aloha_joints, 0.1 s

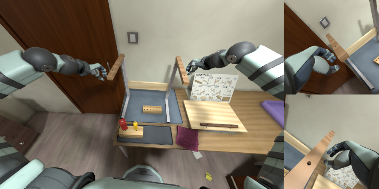R joints 124 41 69 80 54 0 -42, 653 -229 482, 18 20 -96, 98 -4 17, 18, tips 13 24 104, 20 55 106, 5 55 105, -8 34 55. L joints 147 59 51 109 52 -1 -35, 546 269 485, 18 -22 -96, -98 -1 -18, 18, tips 13 -24 104, 20 -54 105, 6 -55 105, -8 -34 55. Torso joints 829. Base. Head 6 48. Camera 134 8 821, 67 6 -74, 10 -100 0
[2.562, 1.030, 0.893, 1.900, 0.904, -0.017, -0.615, 0.22, 0.013, -0.024, 0.104, 0.020, -0.054, 0.105, 0.006, -0.055, 0.105, -0.008, -0.034, 0.055, 2.156, 0.723, 1.208, 1.400, 0.934, -0.004, -0.736, 0.23, 0.013, 0.024, 0.104, 0.020, 0.055, 0.106, 0.005, 0.055, 0.105, -0.008, 0.034, 0.055, 0.829, 0.000, 0.000, 0.000, 0.097, 0.835]

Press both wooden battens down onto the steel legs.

[2.557, 1.032, 0.890, 1.906, 0.898, -0.008, -0.615, 0.22, 0.013, -0.024, 0.104, 0.020, -0.055, 0.105, 0.005, -0.055, 0.105, -0.008, -0.034, 0.056, 2.152, 0.730, 1.206, 1.414, 0.927, 0.006, -0.732, 0.23, 0.013, 0.024, 0.104, 0.020, 0.055, 0.106, 0.005, 0.055, 0.105, -0.008, 0.034, 0.056, 0.829, 0.000, 0.000, 0.000, 0.097, 0.835]
